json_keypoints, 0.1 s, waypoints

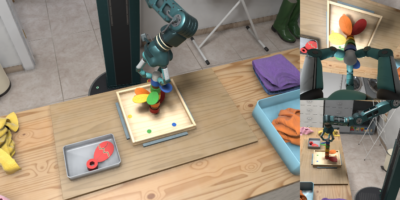R 614 68 228, 0 -1 -100, 16 99 -1, 28, tips 0 -22 135, 19 11 135, -19 11 135. Camera 1278 -95 966, -61 13 -78, 18 98 3
{"arm": {"points": [613.6, 68.9, 348.3, 609.8, 44.7, 228.4, 617.6, 91.7, 228.1], "thumb": [0.0, -21.9, 135.4], "index": [19.4, 11.2, 135.3], "middle": [-19.1, 11.0, 135.2]}}

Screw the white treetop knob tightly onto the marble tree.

{"arm": {"points": [612.9, 68.1, 350.5, 606.8, 52.8, 230.5, 619.5, 84.2, 230.6], "thumb": [0.0, -12.5, 129.4], "index": [7.4, 4.2, 127.3], "middle": [-6.8, 3.6, 127.1]}}
